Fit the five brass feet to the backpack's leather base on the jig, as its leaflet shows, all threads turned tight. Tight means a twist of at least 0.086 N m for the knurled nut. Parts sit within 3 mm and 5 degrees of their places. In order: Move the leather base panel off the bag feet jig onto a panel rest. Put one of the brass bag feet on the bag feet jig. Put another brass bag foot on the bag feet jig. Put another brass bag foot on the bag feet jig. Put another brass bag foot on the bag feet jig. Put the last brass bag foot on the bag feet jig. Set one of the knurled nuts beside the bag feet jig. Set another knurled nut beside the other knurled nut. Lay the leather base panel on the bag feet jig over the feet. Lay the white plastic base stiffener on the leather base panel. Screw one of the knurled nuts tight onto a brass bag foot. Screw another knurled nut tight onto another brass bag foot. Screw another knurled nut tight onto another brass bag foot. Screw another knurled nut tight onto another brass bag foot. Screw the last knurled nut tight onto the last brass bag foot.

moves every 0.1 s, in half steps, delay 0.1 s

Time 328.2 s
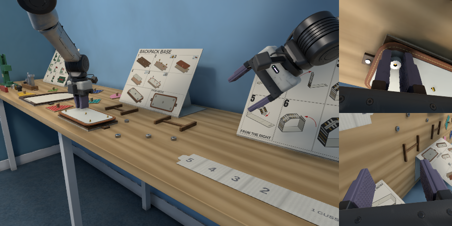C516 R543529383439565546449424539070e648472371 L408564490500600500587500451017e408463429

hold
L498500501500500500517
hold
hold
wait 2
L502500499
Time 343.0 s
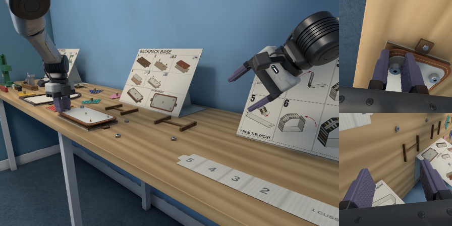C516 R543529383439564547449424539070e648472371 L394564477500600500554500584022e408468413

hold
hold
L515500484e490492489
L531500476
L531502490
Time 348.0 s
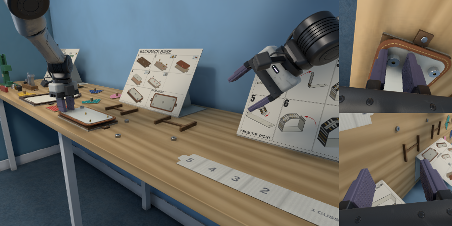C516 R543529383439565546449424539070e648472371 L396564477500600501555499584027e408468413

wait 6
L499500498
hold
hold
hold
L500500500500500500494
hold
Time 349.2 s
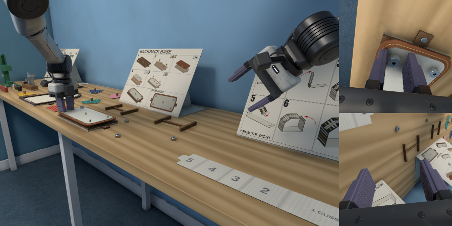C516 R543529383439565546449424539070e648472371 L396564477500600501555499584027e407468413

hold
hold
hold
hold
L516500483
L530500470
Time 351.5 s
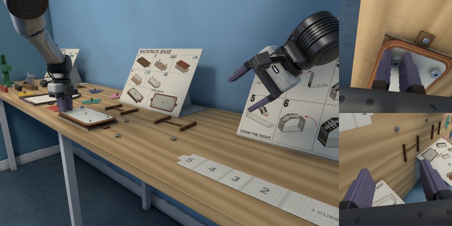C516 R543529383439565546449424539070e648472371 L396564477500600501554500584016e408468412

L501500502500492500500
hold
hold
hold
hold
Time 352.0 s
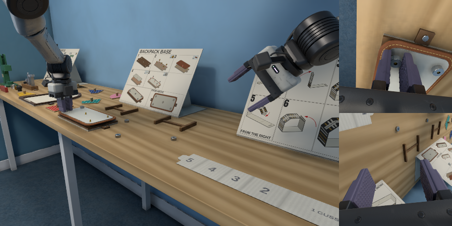C516 R543529383439564546449424539070e648472371 L396564476500600500562500579016e407468413

L503500501502546499500
L503500501502586499500
L501500502500564500500
L502500504500522500500
L502500504
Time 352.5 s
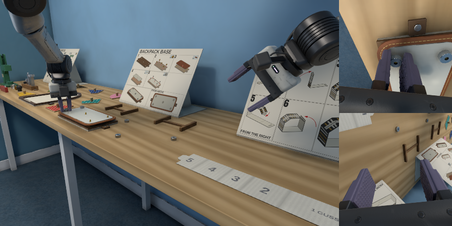C516 R543529383439564546449424539070e648472371 L396564476500600500588500547017e406466413

hold
L502500504500500500517
hold
hold
hold
hold
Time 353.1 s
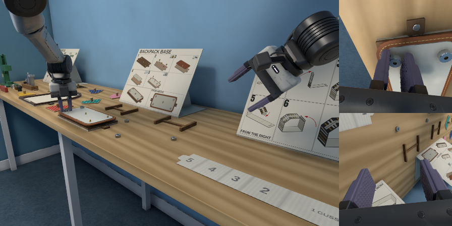C516 R543529383439565546449424539070e648472371 L396564477500600500589500546024e406466414

hold
hold
hold
hold
L521480492500490500500
L545462487500480500500
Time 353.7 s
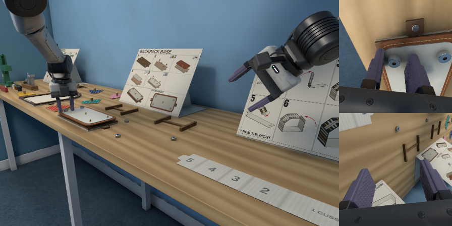C516 R543529383439565546449424539070e648472371 L396564477500600500588500547034e406467414

L566470480500472500500
L582490476500464500500
L592500474499462498500
L592500474499462498500
L588498475500460500500
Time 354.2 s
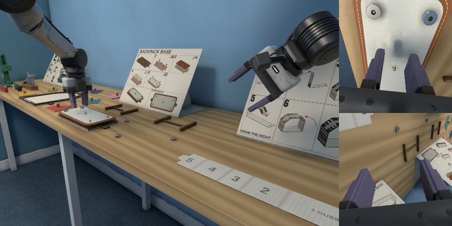C516 R543529383439565546449424539070e648472371 L414558472500600500572500569034e405466405

L590500475500460500500e522524476
L593500473500462500500
L596504474500462500500
L600510472499462498500
L602516471499466498500
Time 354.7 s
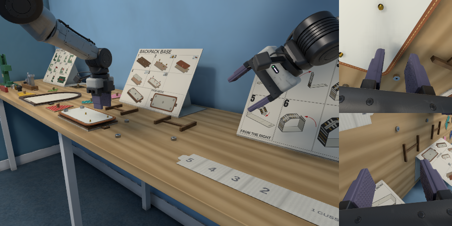C516 R543529383439564546449424539070e648472371 L439558465499600500542500591034e412474398

L590520475500476500500
L570520480500484500500
L539512488500492500500
L512504497
hold
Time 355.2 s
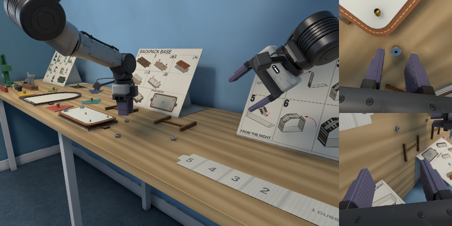C516 R543529383439565546449424539070e648472371 L460562459500600500523500597034e425483393

hold
hold
L500500500
hold
L501500502
hold
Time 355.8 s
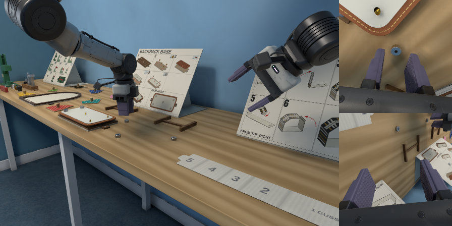C516 R543529383439565546449424539070e648472371 L460562459500600500523500597034e425483393

hold
hold
L500516500
L500532500
L500536500
L500530500
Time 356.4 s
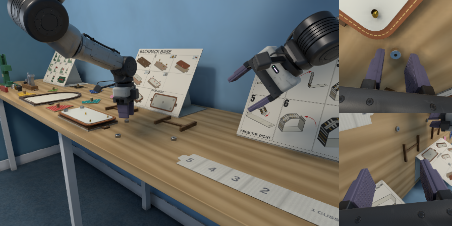C516 R543529383439565546449424539070e648472371 L460566459500600500523500597034e427484393

L499518498
hold
hold
L500500500500500500475
hold
hold
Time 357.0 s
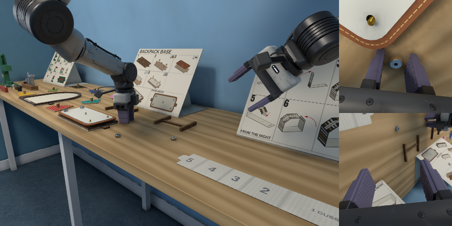C516 R543529383439565546449424539070e648472371 L460570459500600500523500597034e429485394

hold
hold
hold
hold
hold
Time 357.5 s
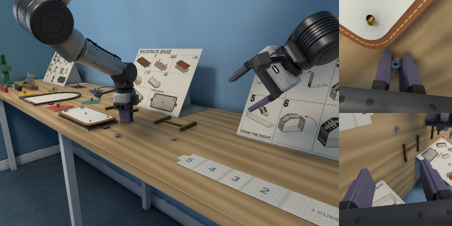C516 R543529383439565546449424539070e648472371 L460570459500600500523500597016e429485394

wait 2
L496468502500498500500e480488496
L490438503500494500500e467478491
L465436506500482500500
L444452509500470500500
L435470512500464500500
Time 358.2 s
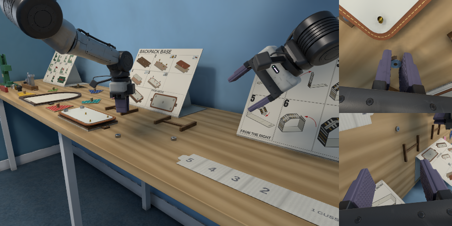C516 R543529383439565546449424539070e648472371 L455559460500600500513500599016e424482392

L431486513500464500500
L429494514500464500500
L426496513500464500500
L418500513500464500500
L414506515501466502500e484490508
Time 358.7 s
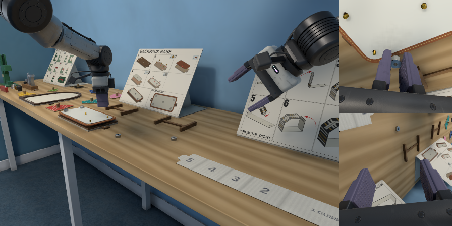C516 R543529383439565546449424539070e648472371 L436556463501600500479500598016e419478390

L420512514501474502500
L435516513500482500500
L463512507
hold
L500500500501500502500
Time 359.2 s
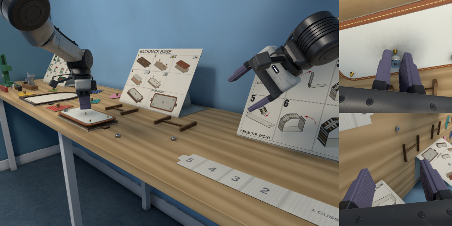C516 R543529383439564546449424539070e648472371 L420559466501600500462500593016e416477393

hold
hold
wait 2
L499510498
L499520498
L499518498
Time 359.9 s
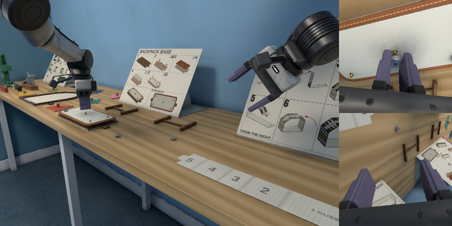C516 R543529383439565546449424539070e648472371 L420560466500600500462499593016e417477393

L500512500
L497508499
L498508501
L500506500
hold
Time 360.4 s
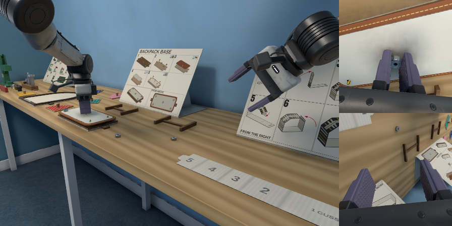C516 R543529383439565546449424539070e648472371 L420563466500600500462500593016e418478394

hold
L500502500498548501500
L500502500498594501500
L498502501499610498500
L498502501500610500500
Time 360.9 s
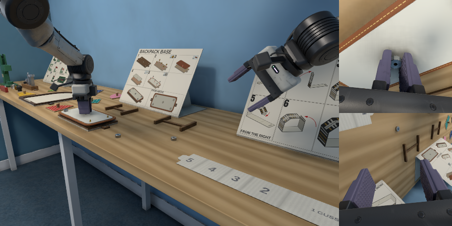C516 R543529383439564546449424539070e648472371 L420563466500600500506500600016e415476396

L498502501500610500500
L498502501500604500510e471470527
L498502501500566500505
hold
hold
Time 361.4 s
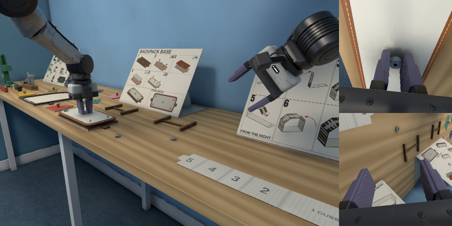C516 R543529383439564546449424539070e648472371 L419563466500600500576500565024e407468401

L503500496
L508500480
L515502466
L520502482
L517502507
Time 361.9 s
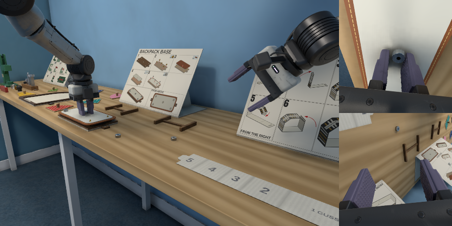C516 R543529383439564546449424539070e648472371 L422564462500600500576500565022e406468399

L490500540
L461498557
L458498538
L474500501
L510500460
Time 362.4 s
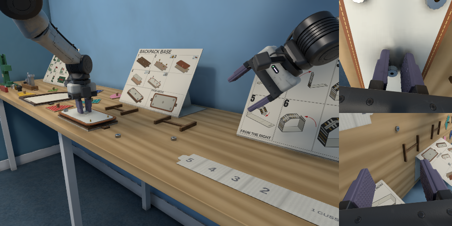C516 R543529383439564547449424539070e648472371 L416564470500600500576500565021e408469404

L538500442
L544504461
L526504499
L490500540
L461498557
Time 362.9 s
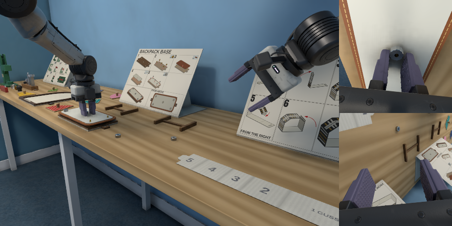C516 R543529382439565546449424539070e648472371 L423564464500600500576500565022e407469399

L458498538
L475498499
L509500458
L538502442
L544504461
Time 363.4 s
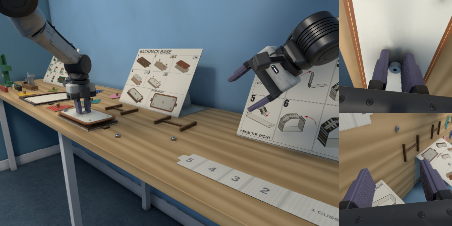C516 R543529383439564547449424539070e648472371 L418563465500600500576500565022e407468402

L528502498
L492500539
L461498557
L458498538
L476498501
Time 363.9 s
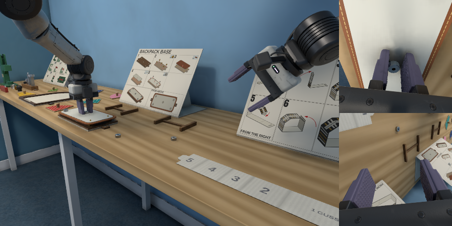C516 R543529383439564546449424539070e648472371 L418564469500600500576500565021e408470403

L509500458
L538502442e488488461
L542504462
L527502500
L492500539
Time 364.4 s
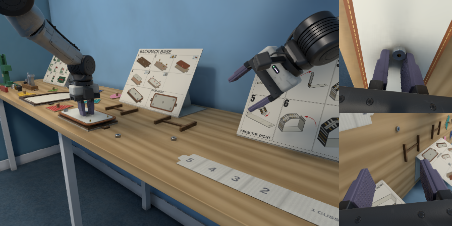C516 R543529382439565546449424539070e648472371 L423564462500600500576500565021e406468399

L461498557
L458498538
L472498502
L496500473
L517502465
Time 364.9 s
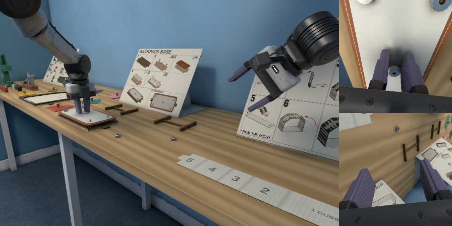C516 R543529383439564547449424539070e648472371 L416563469500600500576500565022e407469404

L516504472
hold
hold
hold
L507500483
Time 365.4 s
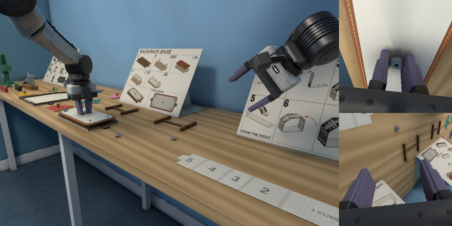C516 R543529383439564547449424539070e648472371 L419564465501600500576499565022e407468401

L518500473
L523502484
L520502508
L491500537
L463498553
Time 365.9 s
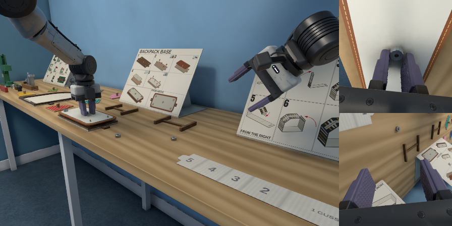C516 R543529383439565546449424539070e648472371 L423564464500600500576500565022e407469399

L461498534
L475498499
L509500463
L537502447
L541504465
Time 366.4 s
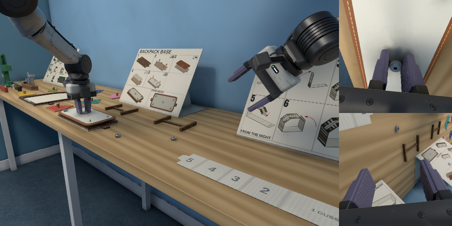C516 R543529383439564547449424539070e648472371 L419563465500600500576500565022e407468402

L526502499
L491500537
L463498553
L461498534
L476498501
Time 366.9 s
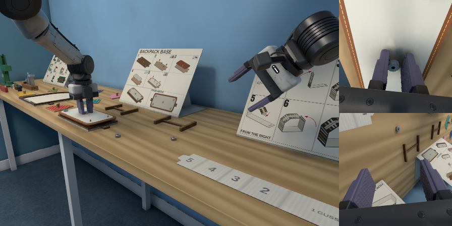C516 R543529383439564546449424539070e648472371 L418564469500600499576501565022e408470403

L509500463
L537502447
L540504463
L524502499
L491500537
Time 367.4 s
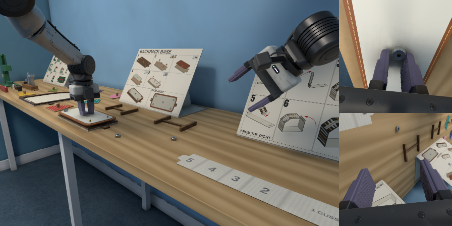C516 R543529382439565546449424539070e648472371 L423564462500600500576500565021e407468399

L464500555
L463498533
L478498500
L507500463e484486477
L534502446
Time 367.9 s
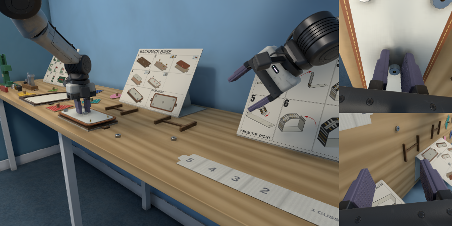C516 R543529383439564547449424539070e648472371 L417563468500600500576500565022e408469403

L538502464
L525502497
L493500537
L464498555
L460498537
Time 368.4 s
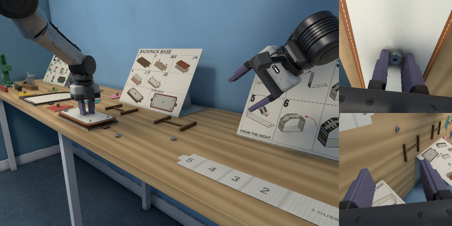C516 R543529382439565546449424539070e648472371 L420564466500600499576501565022e407469401

L476498501
L507500463
L537500447
L539502461
L526504494
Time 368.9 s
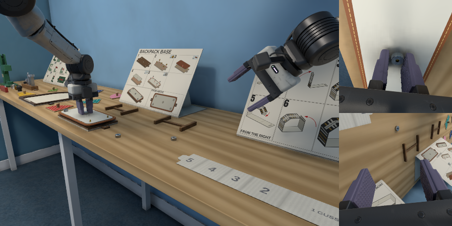C516 R543529383439564547449424539070e648472371 L421563463500600501576500565021e406468400

L494502534
L464498555
L459498540
L472498507
L496500478
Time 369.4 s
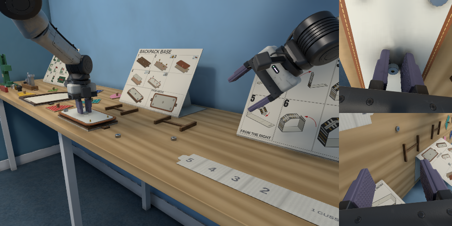C516 R543529383439564547449424539070e648472371 L417564469500600500576500565021e408469404

L515500466
L513502472
hold
hold
L497502490
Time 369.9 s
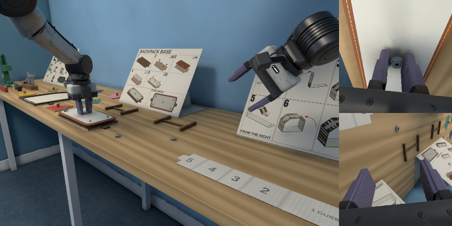C516 R543529383439565547449424539070e648472371 L419564466501600501576499565022e407468401

L497502490
L506502480
L514502473
L521502483
L519502502
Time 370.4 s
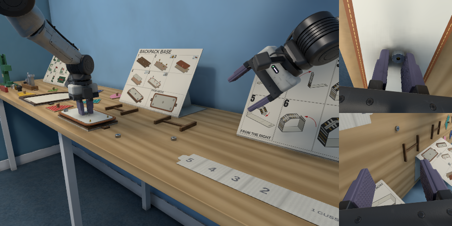C516 R543529383439564547449424539070e648472371 L421563463500600500576500565022e406468399

L495500531
L467500551
L462498536
L476498501
L506498466
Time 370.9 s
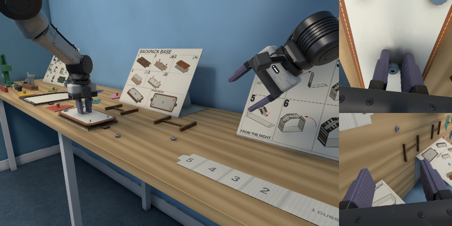C516 R543529383439564547449424539070e648472371 L417564469500600500576500565021e408470404

L534500450
L537504462
L525504497
L496500533
L469498551
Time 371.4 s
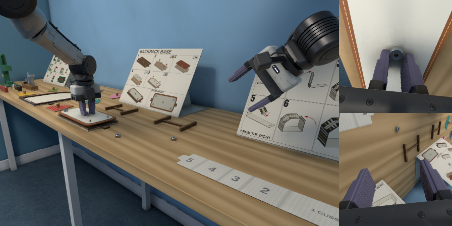C516 R543529382439565546449424539070e648472371 L423564464500600499576501565023e407469399

L462496536
L473498504
L504502467e488486479
L535502448
L538502464
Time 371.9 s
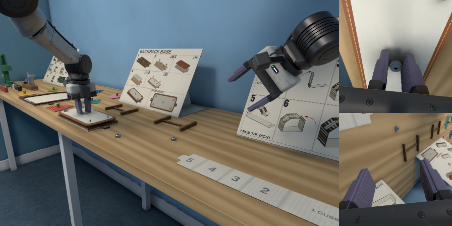C516 R543529383439564547449424539070e648472371 L418563466500600501576500565022e407468402

L527504496
L496502533
L466498550
L464496535
L473496504
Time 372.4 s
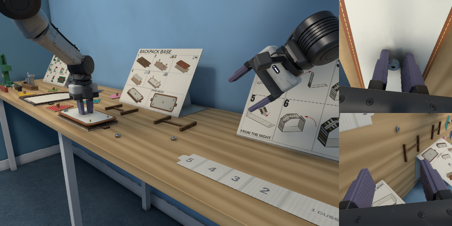C516 R543529382439565546449424539070e648472371 L418564468500600499576501565022e408469403

L494500478
L515502471500500500479
L518502478
L512502492
L505502502
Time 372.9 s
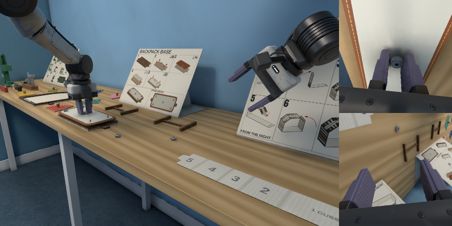C516 R543529383439565546449424539070e648472371 L419563466500600500576500565018e407468401

hold
hold
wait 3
L502502499500546500500
L502502499500592500500
L500502500500610500500
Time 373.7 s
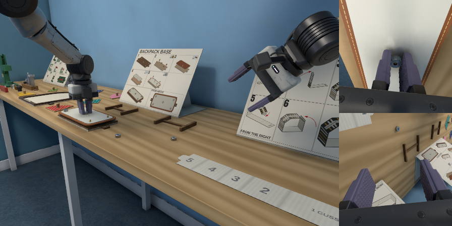C516 R543529383439565546449424539070e648472371 L420564466500600500583500555017e406468402

L500500500500604500500
L500500500500578500500
L500500500500552500500
L500500500500498500500
hold
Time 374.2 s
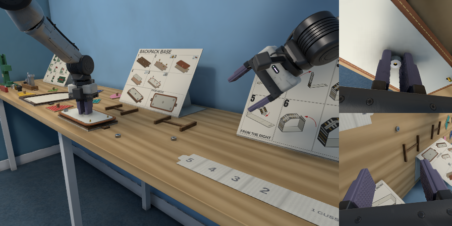C516 R543529383439564546449424539070e648472371 L420564466500600500598500478017e403463407

hold
hold
hold
L500500500500546500500
L500500500500586500500
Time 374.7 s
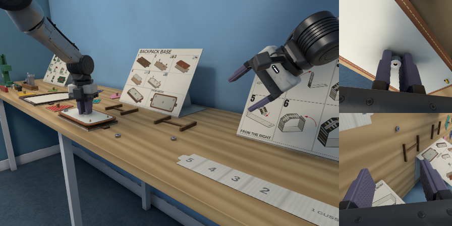C516 R543529383439565546449424539070e648472371 L420564466500600500599500483016e403464406

L500500500500564500500
L500500500500522500500
hold
hold
L500500500500500500517
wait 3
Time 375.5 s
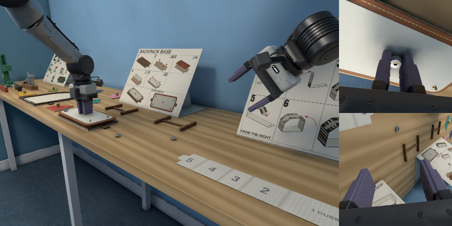C516 R543529383439565546449424539070e648472371 L420564466500600500585500448017e402462409

hold
hold
hold
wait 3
L513480485500492500500
L527462469500480500500
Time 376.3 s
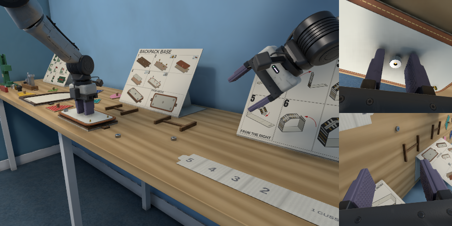C516 R543529383439565546449424539070e648472371 L420564466500600500585500448034e402462409

L539470452500472500500
L551490444500466500500
L557500439500462500500
L556500437500462500500
L553498439500462500500
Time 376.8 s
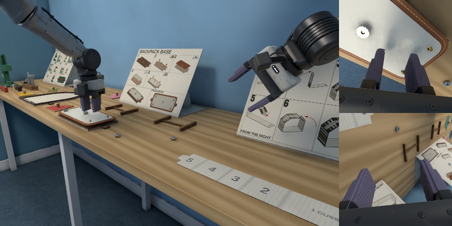C516 R543529383439565546449424539070e648472371 L431558453500600500596500473034e399459399

L555500438499462498500
L556502437499462498500
L559504434500464500500
L563510428500464500500
L568516425500466500500
